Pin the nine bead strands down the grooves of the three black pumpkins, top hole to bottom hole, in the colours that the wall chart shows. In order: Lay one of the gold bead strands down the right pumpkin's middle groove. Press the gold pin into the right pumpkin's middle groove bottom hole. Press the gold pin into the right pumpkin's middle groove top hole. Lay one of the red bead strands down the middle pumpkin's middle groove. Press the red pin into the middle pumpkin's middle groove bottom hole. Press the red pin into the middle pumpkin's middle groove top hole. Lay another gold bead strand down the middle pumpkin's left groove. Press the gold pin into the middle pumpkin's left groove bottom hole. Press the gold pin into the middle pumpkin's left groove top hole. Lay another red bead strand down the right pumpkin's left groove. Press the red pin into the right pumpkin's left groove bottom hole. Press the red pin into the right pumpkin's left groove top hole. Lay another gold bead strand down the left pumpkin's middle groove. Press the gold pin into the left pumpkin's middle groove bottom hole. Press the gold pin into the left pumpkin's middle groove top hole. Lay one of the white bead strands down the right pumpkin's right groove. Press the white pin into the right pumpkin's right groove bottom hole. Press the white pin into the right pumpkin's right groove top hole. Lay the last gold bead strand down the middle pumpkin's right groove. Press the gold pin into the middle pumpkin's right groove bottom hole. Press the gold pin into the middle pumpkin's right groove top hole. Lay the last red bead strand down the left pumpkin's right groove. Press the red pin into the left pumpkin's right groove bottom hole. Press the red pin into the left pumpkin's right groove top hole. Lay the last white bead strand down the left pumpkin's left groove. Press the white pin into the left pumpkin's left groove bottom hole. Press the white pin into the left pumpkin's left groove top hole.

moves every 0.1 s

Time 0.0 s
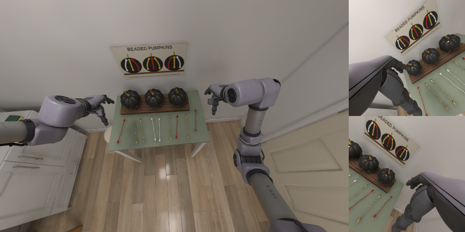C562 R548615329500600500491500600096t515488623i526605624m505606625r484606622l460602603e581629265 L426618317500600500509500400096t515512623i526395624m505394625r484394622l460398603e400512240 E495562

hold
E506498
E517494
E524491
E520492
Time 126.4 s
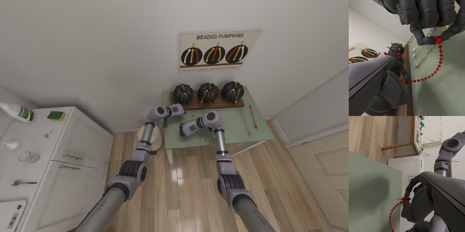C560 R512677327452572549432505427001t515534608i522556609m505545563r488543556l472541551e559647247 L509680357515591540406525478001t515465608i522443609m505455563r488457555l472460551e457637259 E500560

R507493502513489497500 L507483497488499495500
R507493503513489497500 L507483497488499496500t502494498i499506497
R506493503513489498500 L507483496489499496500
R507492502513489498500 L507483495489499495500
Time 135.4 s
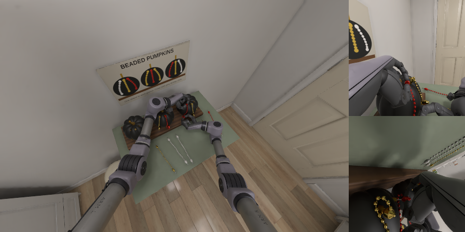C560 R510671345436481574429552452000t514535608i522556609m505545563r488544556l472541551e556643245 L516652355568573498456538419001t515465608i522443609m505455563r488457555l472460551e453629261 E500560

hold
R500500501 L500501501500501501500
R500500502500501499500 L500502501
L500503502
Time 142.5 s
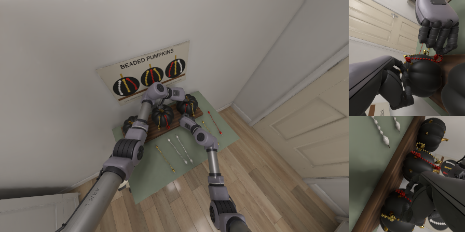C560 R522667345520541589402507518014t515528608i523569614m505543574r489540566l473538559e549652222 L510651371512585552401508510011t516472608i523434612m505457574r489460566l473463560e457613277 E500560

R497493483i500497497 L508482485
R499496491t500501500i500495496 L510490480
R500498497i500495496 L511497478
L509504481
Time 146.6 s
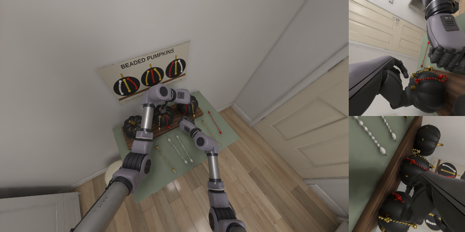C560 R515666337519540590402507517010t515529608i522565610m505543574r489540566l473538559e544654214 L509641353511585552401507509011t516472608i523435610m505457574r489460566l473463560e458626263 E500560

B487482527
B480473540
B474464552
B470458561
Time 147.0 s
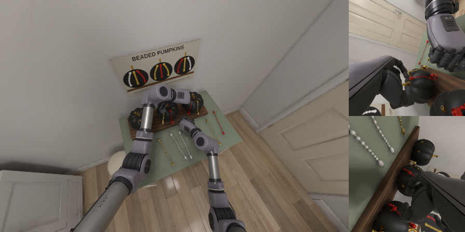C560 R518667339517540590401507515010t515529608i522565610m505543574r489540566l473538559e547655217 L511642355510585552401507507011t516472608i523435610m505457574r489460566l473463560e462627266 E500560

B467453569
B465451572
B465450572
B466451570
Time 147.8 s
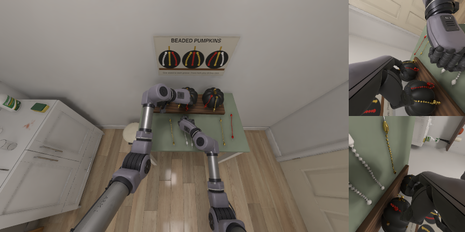C560 R518668335518540590402507516010t515529608i522565610m505543574r489540566l473538559e546656213 L511643351511585552401508508011t516472608i523435610m505457574r489460566l473463560e460628261 E500560

B488484525
B494493512
hold
hold
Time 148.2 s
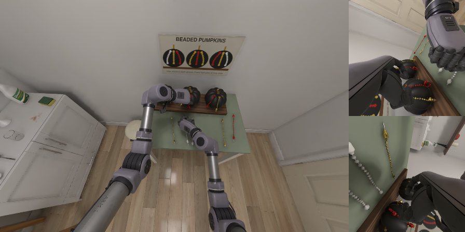C561 R521666339518540590402507517010t515529608i522565610m505543574r489540566l473538559e550654216 L514641355511585552401507509011t516472608i523435610m505457574r489460566l473463560e463625264 E500560

hold
hold
R499503499497500501500 L498504501500499500500
R497507499493499502500 L496508502501498500500
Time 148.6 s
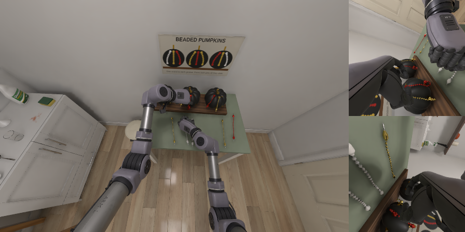C561 R520667339518543588402507517010t515529608i522565610m505543574r489540566l473538559e550654216 L514642355510585552401507508011t516472608i523435610m505457574r489460566l473463560e463626264 E500560

R496511499488499503500 L494513503502497499500
R495513498484499504500 L492517504502496499500
R494514497482498504500 L491519504502496499500
R494514497482499504500 L491518504503496499500
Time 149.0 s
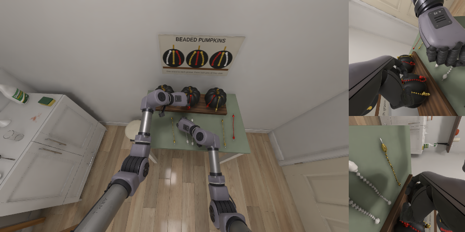C561 R518673337513564576401505513010t515529608i522565610m505543574r489540566l473538559e551653222 L510649357509583555400509502011t516472608i523435610m505457574r489460566l473463560e461629261 E500560

R494513497482500504500 L491518504503496499500
R493512495481500504500 L491518504502496499500
R493510494481499504500 L491518503502496499500
R494509494482499503500 L491517503502496499500
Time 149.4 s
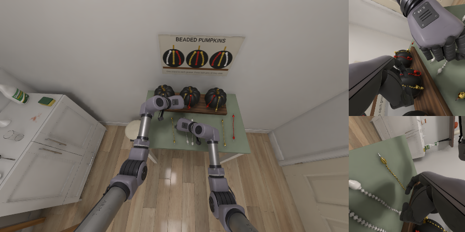C561 R515679334509583555401503511010t515529608i522565610m505543574r489540566l473538559e551650230 L506657359506581558401510496011t516472608i523435610m505457574r489460566l473463560e459632258 E500560

R494508493482500503500 L492518503502496500500
R493507493482501503500 L492517503503496500500
R493507492482500502500 L492516502503496499500
R492506492482500502500 L491517502502495499500
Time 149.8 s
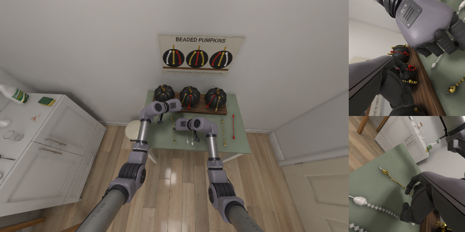C561 R512683330506595531401503511010t515529608i522565610m505543574r489540566l473538559e551647238 L502664360503579561401512490011t516472608i523435610m505457574r489460566l473463560e457635255 E500560

R492505492482501502500 L491516502502495499500
R493504491481501502500 L491516502502496500500
R493504490481500501500 L492516502502496500500
R492505490482500501500 L492517502502496499500
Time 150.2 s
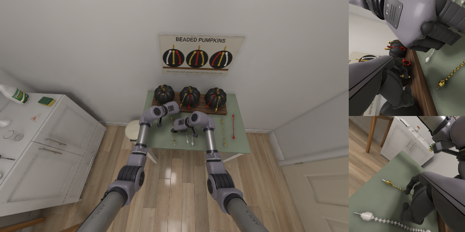C561 R508685324504600503401504511010t515529608i522565610m505543574r489540566l473538559e549643246 L498672361500577563402513484011t516472608i523435610m505457574r489460566l473463560e456637253 E500560

R491505489482501501500 L492516501502496499500
R491505487481501500500 L492517500502495500500
R491505487482501500500 L492517499503495500500
R490506486483501500500 L493517499503495500500
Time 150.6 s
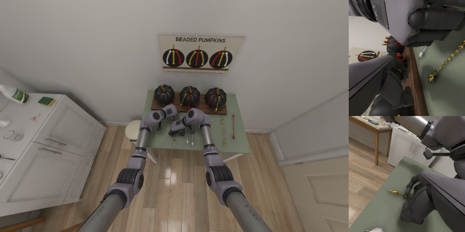C561 R504688318504597475401507511010t515529608i522565610m505543574r489540566l473538559e548638253 L495679361496575566404514478011t516472608i523435610m505457574r489460566l473463560e455639250 E500560

R490507484482501499500 L493518498502495500500
R490506485483501499500 L494516497502496500500
R492505489487501500500 L495513497502497500500
R495504492491501500500 L497510497501497500500
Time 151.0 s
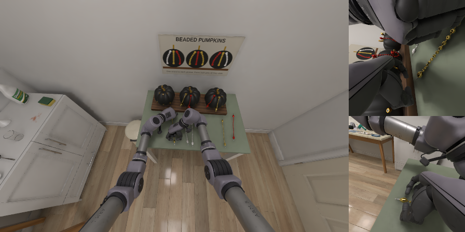C561 R500690311504589454401510510010t515529608i522565610m505543574r489540566l473538559e546633259 L492686360492573567405515472011t516472608i523435610m505457574r489460566l473463560e455641247 E500560

R497502496495501500500 L499505499
L500501500
R500499500
hold
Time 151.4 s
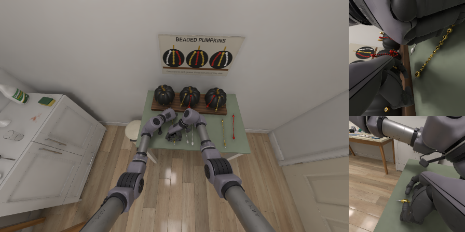C561 R500690310504587452401511511010t515529608i522565610m505543574r489540566l473538559e546632260 L492686360491573568405515472011t516472608i523435610m505457574r489460566l473463560e455642246 E500560

hold
hold
hold
R500500501 L500500501
R500500502
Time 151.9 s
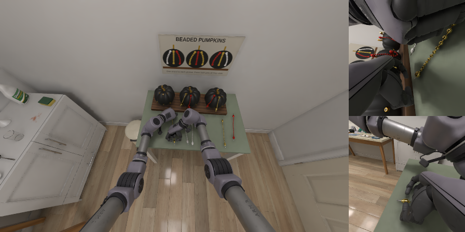C561 R500690310504587452401511511010t515529608i522565610m505543574r489540566l473538559e546632260 L492686360491573568405515472011t516472608i523435610m505457574r489460566l473463560e455642247 E500560

hold
L500500501
hold
L500500500
R500501499
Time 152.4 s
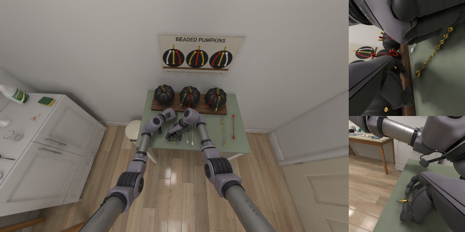C561 R500690311504587452401511511010t515529608i522565610m505543574r489540566l473538559e546631261 L492686361491573568405515472011t516472608i523435610m505457574r489460566l473463560e455642247 E500560

R499503498
R499505498
R499505499
R500505500
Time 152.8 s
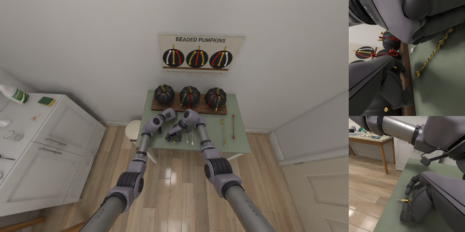C561 R500692310504587451401511511010t515529608i522565610m505543574r489540566l473538559e546632260 L492686360491573568405515472011t516472608i523435610m505457574r489460566l473463560e455642247 E500560

R500505501
R500506500
R500505500
R500505500
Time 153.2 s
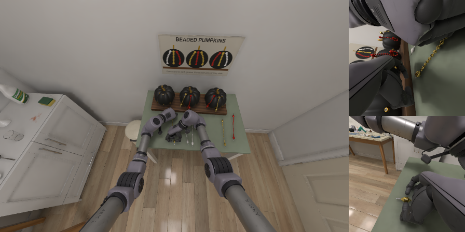C561 R500694310504588452401510511010t516529608i522564609m505543574r489540566l473538559e546631261 L492686360491573568405515472011t516472608i523435610m505457574r489460566l473463560e455642247 E500560

Rt500499500i500498500
Rt500502499i500496499m500500498r500500498l500500499
Rt500506498i499494498m500500497r500500497l500500497
Ri500494498m500500497
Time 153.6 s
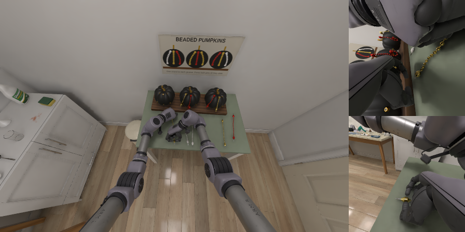C561 R499694310504588452401510511007t516530607i522560608m505544572r489540564l473538557e546631261 L492686361491573568405515472011t516472608i523435610m505457574r489460566l473463560e455642247 E500560

Rt500503500i500497500m500500497r500500497l500500498
Rt499499501i500500501m500500497r500500497l500500498
Rt499498502i500502502m500500497l500501498
Rt500502500i500498500m500500499r500501499l500501500
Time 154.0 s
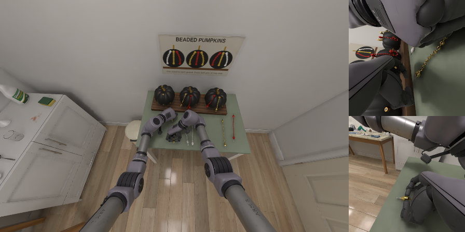C561 R499694310504588452401510511003t516533607i522558607m505544569r489540561l473538554e546631261 L492686361491573568405515472011t516472608i523435610m505457574r489460566l473463560e455642247 E500560

Rt500508498i499493498m500500499l500501500
Rt501512496i499489495m500501498r500501498l500501499
Rt501512496i499489495m500500497l500501498
R501504498t501512496i499489495m500500497r500501497
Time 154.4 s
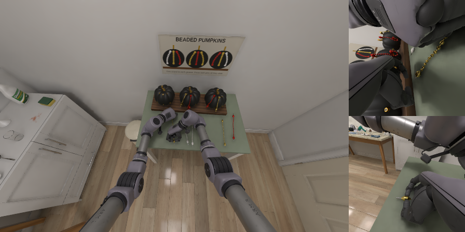C561 R500694310504588452401510511001t516534607i522556607m505544566r488541559l472539553e546631261 L492686361491573568405515472011t516472608i523435610m505457574r489460566l473463560e455642247 E500560

Rm500500497l500501498
R500501499t501513495r500501498l500501498
R500496499500500500500i499489494m500501498
R501491502502499502500 L499499501
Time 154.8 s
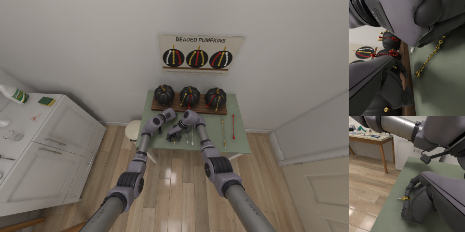C561 R500693310504588452401510511000t515535607i522556608m505544563r488542557l472540551e546631261 L492686360491573567405515472011t516472608i523435610m505457574r489460566l473463560e455642247 E500560

R503487505505497504500t502511495i499490495r500501499 L497497502
R506486508508495505500t502507497i499494497 L497495503
R507487509510494507500t502505498i500495498 L497496502
R507487509512493508500 L498497501
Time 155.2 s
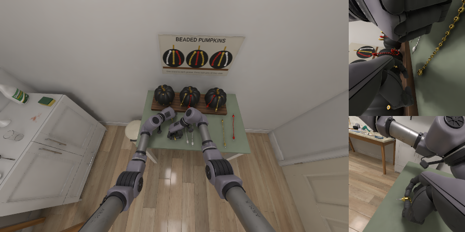C561 R501688314500593463400501505001t514535608i522556608m505545563r488543556l472540551e547633259 L491685361491573567405515472011t516472608i523435610m505457574r489460566l473463560e454641248 E500560

R507488508513493508500 L500498500501500499500
R506491506513493508500 L501499498
R505493505514492508500 L502500496
R504496503513492508500 L503499497
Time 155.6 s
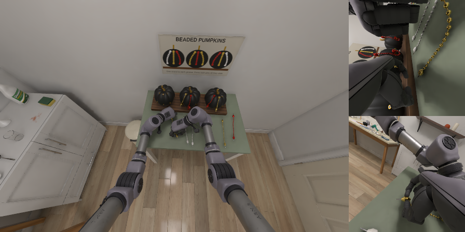C561 R504683318491598482401489492001t514534608i522556609m505545563r488543556l472540551e550636255 L491684361492573568405516472011t516472608i523435610m505457574r489460566l473463560e454642247 E500560

R504497502513493507500 L504500497
R503498501514493507500 L504500496
R502497501514493508500 L504500495501500501500
R502498502513493507500 L504501496
